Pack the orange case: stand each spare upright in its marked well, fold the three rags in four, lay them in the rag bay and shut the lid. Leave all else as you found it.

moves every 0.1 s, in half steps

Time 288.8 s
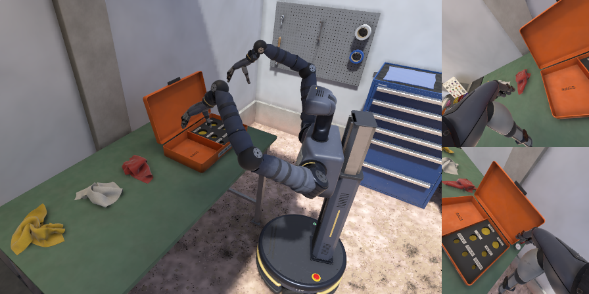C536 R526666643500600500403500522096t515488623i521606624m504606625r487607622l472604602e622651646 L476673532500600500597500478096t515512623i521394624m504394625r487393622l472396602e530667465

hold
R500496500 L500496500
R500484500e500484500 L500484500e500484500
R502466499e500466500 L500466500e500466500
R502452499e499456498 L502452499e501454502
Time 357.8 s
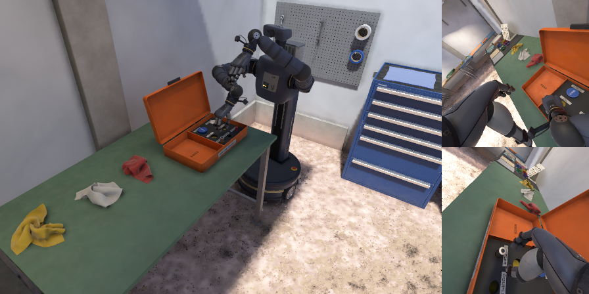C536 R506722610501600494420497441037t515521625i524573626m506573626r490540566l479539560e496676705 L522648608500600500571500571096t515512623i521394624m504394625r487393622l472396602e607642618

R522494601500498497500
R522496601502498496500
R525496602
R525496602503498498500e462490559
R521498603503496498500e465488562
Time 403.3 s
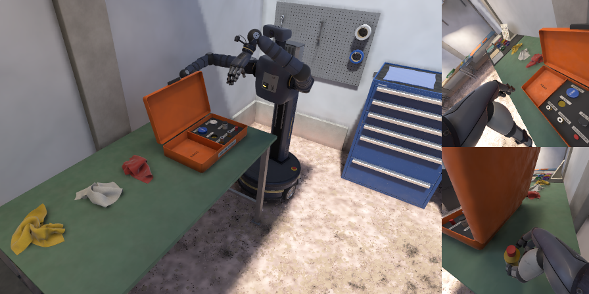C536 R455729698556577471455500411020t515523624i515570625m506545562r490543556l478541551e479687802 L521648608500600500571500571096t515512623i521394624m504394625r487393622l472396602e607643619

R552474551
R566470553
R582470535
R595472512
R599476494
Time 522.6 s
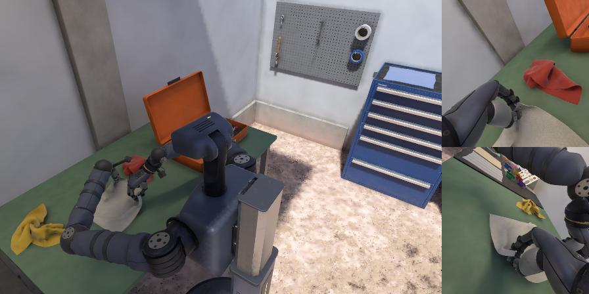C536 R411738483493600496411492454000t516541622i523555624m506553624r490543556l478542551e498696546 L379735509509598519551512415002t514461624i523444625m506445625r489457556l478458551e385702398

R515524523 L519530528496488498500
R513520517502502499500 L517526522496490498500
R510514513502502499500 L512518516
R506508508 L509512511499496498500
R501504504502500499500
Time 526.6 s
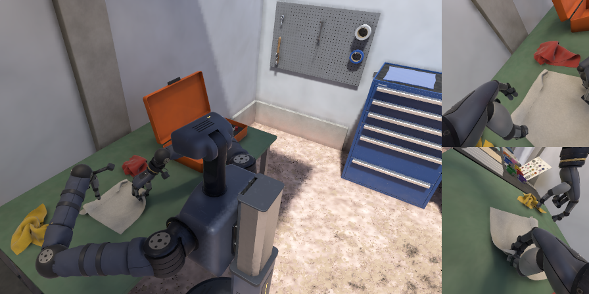C536 R414743487494600497411493456000t516541622i523555624m506553624r490543556l478542551e502697548 L369724475503600504547503412066t515494624i523412626m506413625r490460566l479461559e381696373

L498516458492506503500
L498510471494504502500
R500500500 L498506481497502502500
L500504490
hold
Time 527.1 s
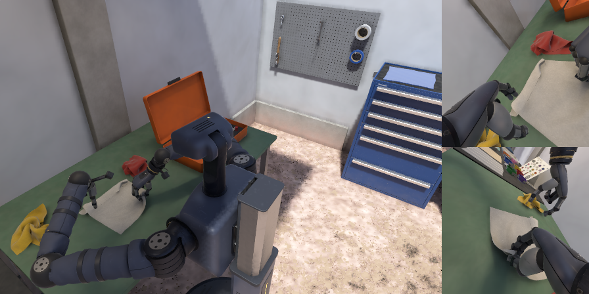C536 R414743487494600497411493456000t516541622i523555624m506553624r490543556l478542551e502697548 L369726468500600500544500410066t515494624i523412626m506413625r490460566l479461559e381695367

L501500502
hold
hold
hold
hold
L509504495498502501500t500497500m500501500
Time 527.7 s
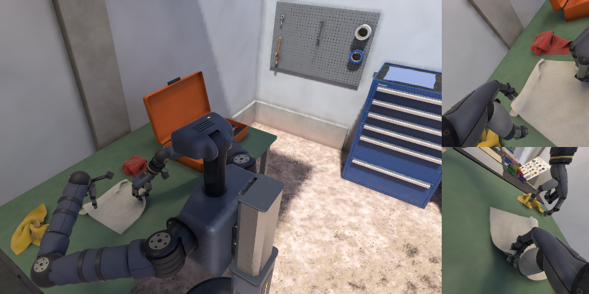C536 R414743487494600497411493456000t516541622i523555624m506553624r490543556l478542551e502697548 L369727468500600500544500410066t515494624i523412626m506413625r490460566l479461559e381695367

L520508490498506501500t501493500i500502500m500503500r500500499l500499499
L535514483500508500500t500498500i501500500m500501500r501500500l500499500
L547520476502510499500t500495500i500503500m500503500r500500499l500500499
L561526468500512500500t500503500i500501500m500499500r500500501l500500501
L572530465500514500500t500503500m500499500
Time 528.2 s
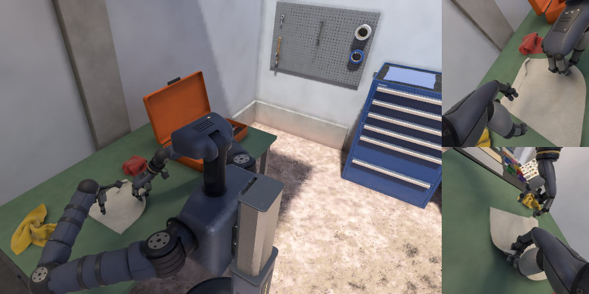C536 R414743487494600497411493455000t516541622i523555624m506553624r490543556l478542551e502697548 L381732462499600500536500407060t515490625i524415626m506415625r490460566l479461559e382698361

L570530466499516498500m500499500l500500501
L564530468499514498500
L553526474499512498500
L543526480500510500500e507504482
L526526488500506500500
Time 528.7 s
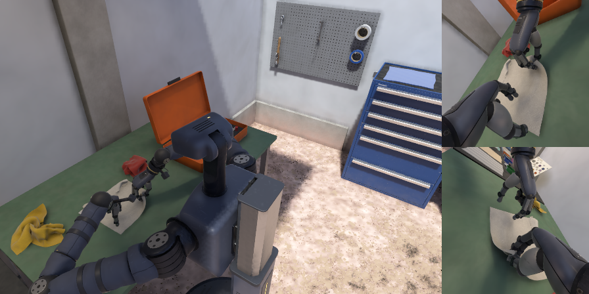C536 R414743487494600497411493456000t516541622i523555624m506553624r490543556l478542551e502697548 L395739455499600500525500403062t515492624i524415626m506414625r490460566l478461560e384701353

L517528492
L508532497499502498500
L503532498
L502526499
L500518500
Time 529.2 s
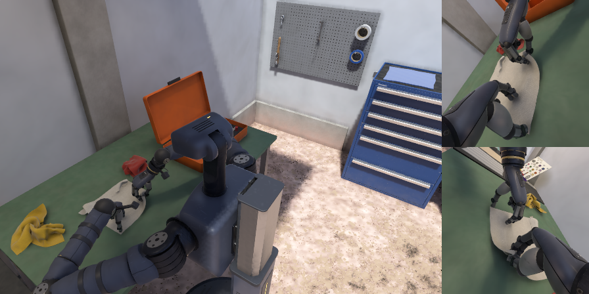C536 R414743487494600497411493456000t516541622i523555624m506553623r490543556l478542551e502697548 L397747454500600500524500403062t515492624i524415626m506414625r490460566l478461560e385704352

L500510500
hold
hold
L500502500
L500504500
L500506500
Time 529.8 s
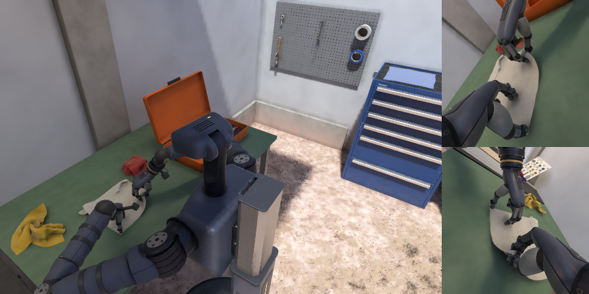C536 R414743487494600497411493456000t516541622i523555624m506553623r490543556l478542551e502697548 L397748454500600500524500403062t515492624i524415626m506414625r490460566l478461560e386705352

L500506500
L500506500
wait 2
L498504501t500495500i500504500m500505500
L500504503
L498504504t500495500i500504500m500505500
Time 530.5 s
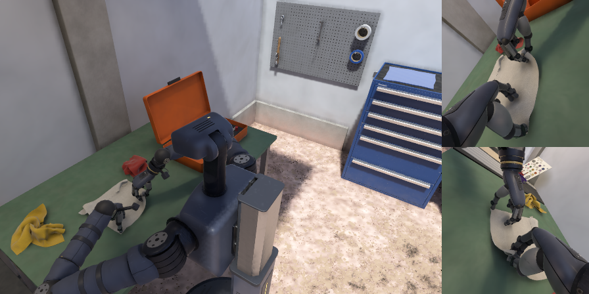C536 R414743487494600497411493456000t516541622i523555624m506553624r490543556l478542551e502697548 L397748455500600500524500403057t515490624i524417626m506418625r490460566l478461560e386705352

L498504504t500495500i500505500m500505500
L498504504i500505500m500505500
L499504506t500496500i500505500m500505500
L499504506t500496500i500505500m500505500
Lt500496500i500506500m500505500
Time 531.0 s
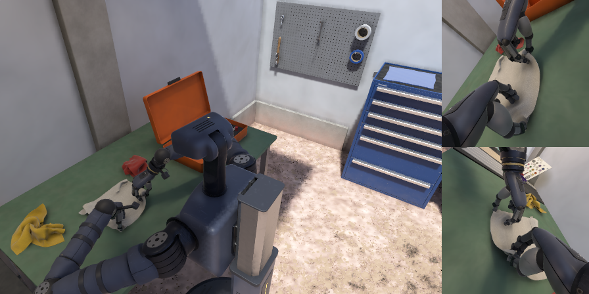C536 R414743487494600497411493456000t516541622i523555624m506553624r490543556l478542551e502697548 L396748456500600500524500403046t515486624i524424626m506425625r490460566l478461560e385706354

L500504503t500495500i500506500m500505500
L498504504i500506500m500505500
L498504504t500495500i500506500m500505500
L498504504t500495500i500506500m500505500
L499504506t501495500i500506500m500505500
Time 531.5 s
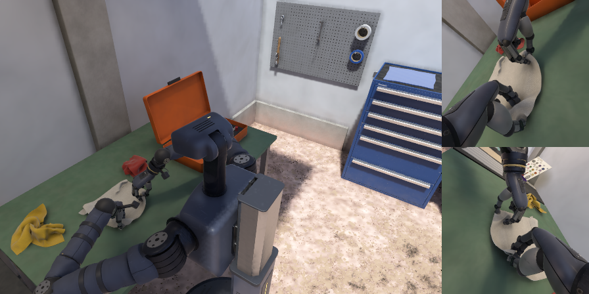C536 R414743487494600497411493456000t516541622i523555624m506553624r490543556l478542551e502697548 L396748457500600500524500403032t514480624i524432626m506433625r490460566l478461560e385706355

Lt501495500i500507500m500505500
L500504503t500495500i500507500m500505500
L498504504t500495500i500507500m500505500
L499504506t500495500i500507499m500505500
L498504504t500494500i500508499m500505500
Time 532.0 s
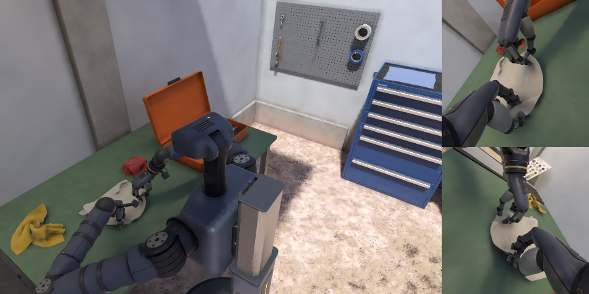C536 R414743487494600497411493456000t516541622i523555624m506553624r490543556l478542551e502697548 L396748458500600500524500403017t515473625i524442626m506441625r490460566l478461560e385706356

L498504504t500494500i500507500m500505500
L498502504t500494500i499506500m500505500
L499502506t500494500i499507499m500506500
Lt500493499m500506499
Lt501494499m500506499
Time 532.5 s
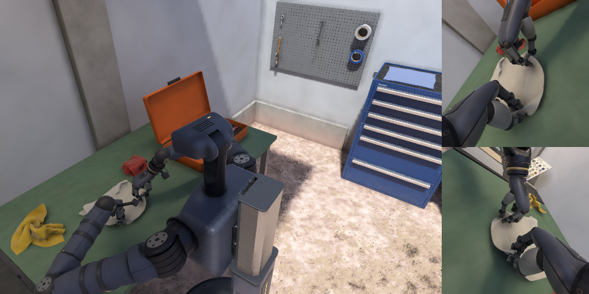C536 R414743487494600497411493456000t516541622i523555624m506553624r490543556l478542551e502697548 L396748460500600500524500403004t514469625i524450625m506448626r490460566l478461560e384706357

Lt501492498m500503498r500500499
Lt501488496i498505498m499504497r500500497l501500498
Lt502485496i498507498m499505497
Lt502486496r500500497l501500497
Lr500500497
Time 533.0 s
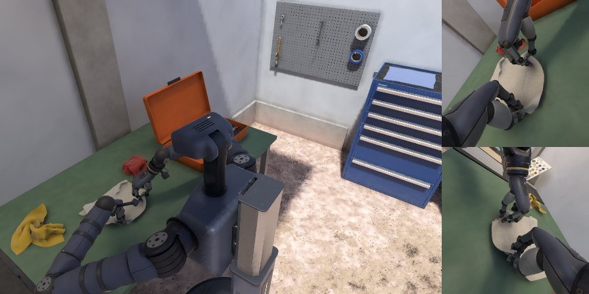C536 R414743487494600497411493456000t516541622i523555624m506553624r490543556l478542551e502697548 L396748460500600500524500403002t514467625i524452625m506450625r490460563l479461557e385706357

Lr500500497l500500498
Lr500500497l500500498
L500502500r500500497l500500498
L500500500l500499498
L500498500r500499497l500499498
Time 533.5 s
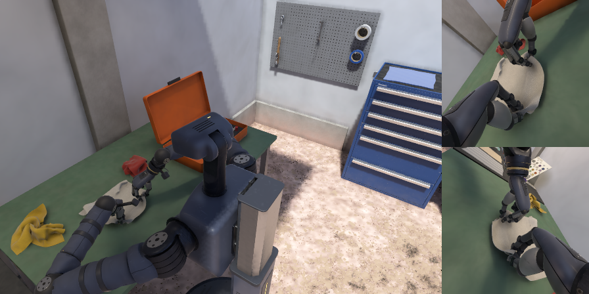C536 R414743487494600497411493456000t516541622i523555624m506553624r490543556l478542551e502697548 L395748460500600500524500403001t514467625i524452625m506450625r490460559l479460554e384706357

L500496500l500499498
L500494500l500499498
L500492500r499499499
L499490498l500499499
L499482496r499498499
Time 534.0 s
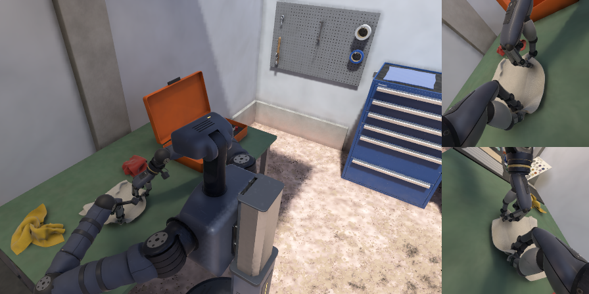C536 R414743487494600497411493456000t516541622i523555624m506553624r490543556l478542551e502697548 L395746460500600500524500403001t514467625i524452625m506450625r490458556l478459551e384705358

L498476491
L498476491
L498482494
L500490497
hold
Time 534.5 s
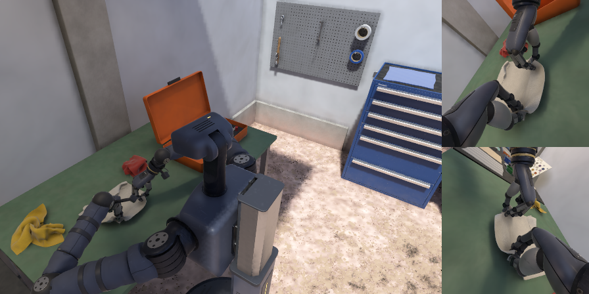C536 R414743487494600497411493456000t516541622i524555624m506554624r490543556l478542551e502697548 L395741458500600500524500403001t514467625i524452625m506450625r490457556l478458551e384703356

hold
hold
R500492500498502501500 L499490498501500502500
R500482500498504501500 L496480498504500502500
R497466500498506504500 L495466496506500501500
R494456499498506507500 L492456496508502501500
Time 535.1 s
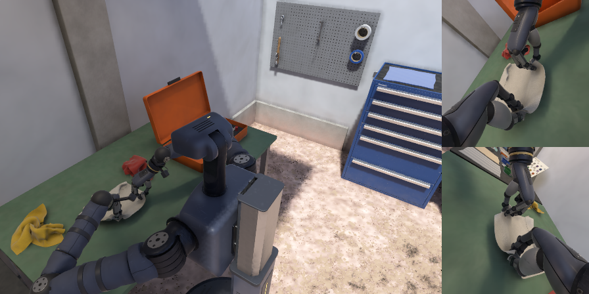C536 R413739487493600496410492458000t516541622i524555624m506554624r490543556l478542551e502696548 L394737458499600502524502403001t514467625i524452625m506450625r490457556l478458551e384702355

R493448498498506507500 L492446496510502503500e499474483
R495444496498508507500 L492442496510500503500
R495442496498508507500 L494440495510500503500
R496442498496508508500 L492440493511502501500
R499440496496506508500e505472504 L497438492511502501500
